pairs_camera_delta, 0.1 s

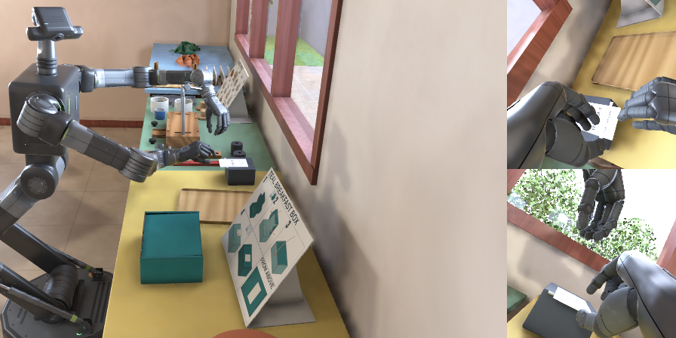R -175 -47 2011, 75 40 52, 59 -77 -26, 12, tips 15 27 124, 15 66 125, 6 43 75, -10 40 66, -21 39 59. L -161 -155 2017, -12 93 35, -78 -31 54, 19, tips 15 -30 125, 21 -64 125, 4 -63 126, -13 -64 121, -27 -67 109. Base. Camera 925, 7 -90 -42

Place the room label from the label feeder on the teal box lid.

R: position x=+6 y=+8 z=+5 rotation rx=+0.3 ry=+0.7 rz=-0.2 grip=-1 thumb thumb_x=+0 thumb_y=+0 thumb_z=+0 index index_x=-1 index_y=+0 index_z=+0 middle middle_x=+0 middle_y=+0 middle_z=+0 ring ring_x=+0 ring_y=+0 ring_z=+0 little little_x=+0 little_y=+0 little_z=+0 | L: position x=+0 y=+0 z=+0 grip=+1 thumb thumb_x=+0 thumb_y=+0 thumb_z=+0 index index_x=+0 index_y=+0 index_z=+0 middle middle_x=+0 middle_y=+0 middle_z=+0 ring ring_x=+0 ring_y=+0 ring_z=+0 little little_x=+0 little_y=+0 little_z=+0 | base forward=+0 left=+0 turn_left=+0.0
